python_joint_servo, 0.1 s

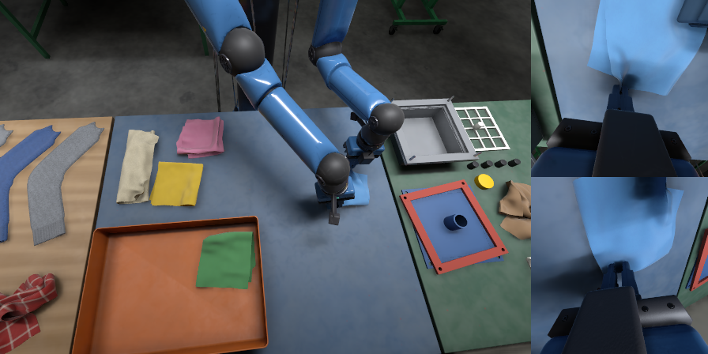R joints -42 47 33 14 -64 -147, 530 261 22, 6 34 -94, -9 94 34, 13. L joints 19 -3 112 0 -107 -15, 399 322 28, 3 0 -100, 6 -100 0, 3. Torso joints 687. Base. Camera 738 10 704, -39 5 -92, 0 100 6
right.servo_j([-0.741, 0.812, 0.567, 0.243, -1.108, -2.560])
right.gripper.move(0.013)
left.servo_j([0.327, -0.056, 1.947, 0.007, -1.862, -0.260])
left.gripper.move(0.003)
torso.move(0.687)
base.move(0.000, 0.000, 0.000)

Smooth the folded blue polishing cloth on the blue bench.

right.servo_j([-0.741, 0.815, 0.558, 0.244, -1.102, -2.562])
left.servo_j([0.328, -0.049, 1.973, 0.020, -1.883, -0.274])
left.gripper.move(0.005)
